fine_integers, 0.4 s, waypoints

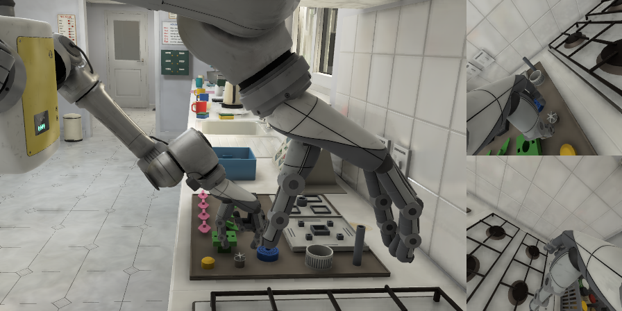R 548 -525 302, 0 0 -100, 98 -18 0, 104, tips 9 -10 133, 25 112 135, 6 113 135, -11 113 131. L 531 -68 65, 0 0 -100, -100 4 0, 28, tips 14 -20 134, 16 -82 135, 7 -47 80, -11 -44 71. Base. Camera 397 -886 479, 13 96 -25, 99 -13 3
54793,-52540,30206,24087,20153,38,10370,876,-996,13308,2486,11225,13492,649,11268,13535,-1137,11308,13135,53119,-6837,6479,-21771,22634,35,2801,1357,-2020,13422,1640,-8171,13543,661,-4713,8017,-1101,-4374,7135,0,0,0

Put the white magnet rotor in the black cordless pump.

54713,-52574,30214,24091,20154,36,10370,877,-993,13308,2491,11222,13493,654,11266,13535,-1140,11305,13136,53108,-6789,6240,-21797,22682,-41,2771,1349,-2057,13396,1627,-8186,13544,655,-4714,8028,-1101,-4375,7195,6,-4,2
